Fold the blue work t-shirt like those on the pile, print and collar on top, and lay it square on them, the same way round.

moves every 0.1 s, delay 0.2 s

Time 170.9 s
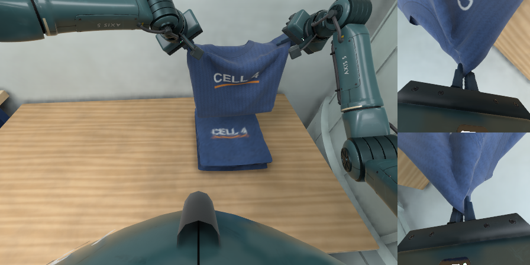C548 R566562406478559578417447516005e583572302 L493562402523562575416551484006e424516312 E500548

R501471499503496489500 L498472499504501511500
R500473498503496489500 L497473498503501512500
R499474498503496488500 L496473498503501512500
R498474498503497488500 L497473498504501511500
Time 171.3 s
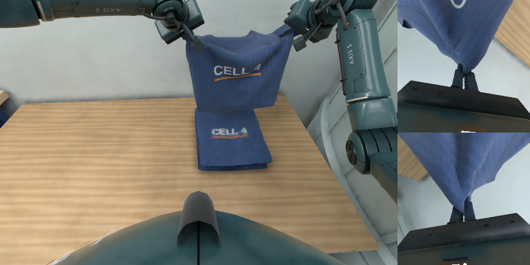C548 R566553406482558579410457511005e584568303 L492553402517562577410541487006e426512311 E500548

R499472498503497488500 L497474498504501511500
R499473498503496489500 L496474498504501512500
R499474498503496489500e508480503 L495474498503501512500
R498475498503496489500 L496475498503501511500
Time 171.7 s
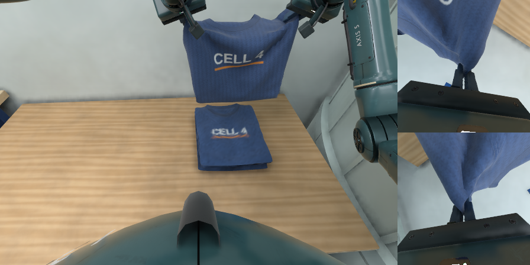C548 R565542405487557581404472505005e585562306 L491542401509560580404527490006e429506309 E500548

R498474497504497488500 L495475497504501511500
R497475497504497488500 L494475497504501512500
R497475497503496488500 L495475497504501512500
R497475497503496489500 L495475497503500511500
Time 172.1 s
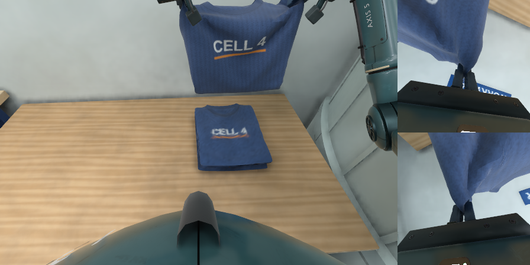C548 R564531404493555583401490498005e587553308 L489531400500556583401510494006e432499306 E500548

R497475497502498493500 L495475497503500507500
R496476496502500497500 L494476496
R495476496 L492476496
R494476495501500500500 L491476496501499500500
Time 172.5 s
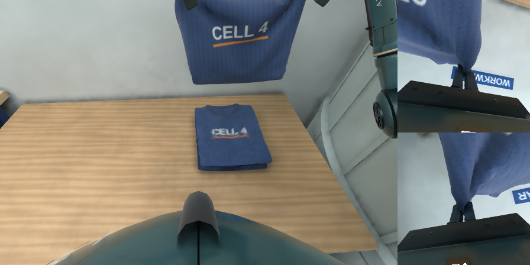C548 R562521403495552585400500494005e586546309 L487521398495552585400500495006e433494303 E500548

R493476495501500500500 L490476495
R491476495e501481500 L490476494502500500500
R490477494501501500500 L488476494
R490477493501501500500 L486477494501499501500
